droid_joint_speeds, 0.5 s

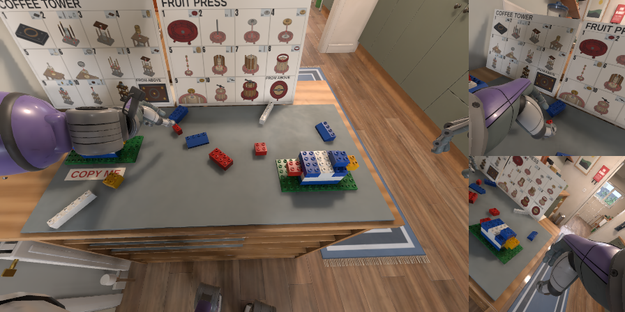R joints 119 90 -87 120 92 -58 2, 444 -324 160, 0 0 -100, 88 48 0, 40, tips 15 19 124, 23 74 125, 6 75 125, -10 40 66. L joints 94 85 -93 137 12 -66 149, 473 303 82, 57 -36 -74, -53 -85 0, 21, tips 15 -22 124, 15 -72 125, 6 -43 74, -10 -40 65. Torso joints 424. Base. Head 15 55. Camera 158 19 434, 55 15 -82, 26 -96 0

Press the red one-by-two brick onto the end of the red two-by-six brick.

[0.00, 0.00, 0.00, 0.00, 0.00, 0.01, 0.00, 0.58, 0.000, 0.000, 0.000, 0.000, 0.000, 0.000, 0.000, 0.000, 0.000, 0.000, 0.000, 0.000, 0.35, -0.52, 0.06, -0.34, 0.91, -0.75, -0.82, 0.74, 0.000, 0.004, 0.000, 0.000, -0.006, 0.000, 0.000, 0.000, 0.000, 0.000, 0.000, 0.000, 0.002, 0.000, 0.000, 0.000, 0.00, 0.00]
